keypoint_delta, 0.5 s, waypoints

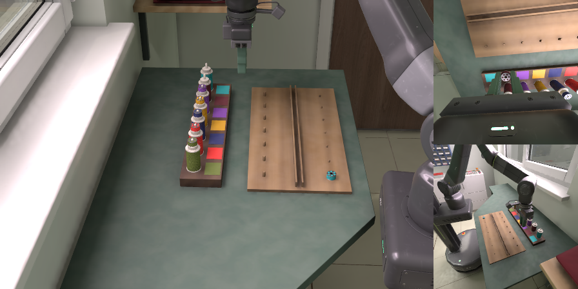R 47 687 1334, 1 100 0, -7 0 -100, 20. Camera 813, -1 57 82, 100 2 0

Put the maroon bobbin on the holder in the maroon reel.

R410493507496499495497499504
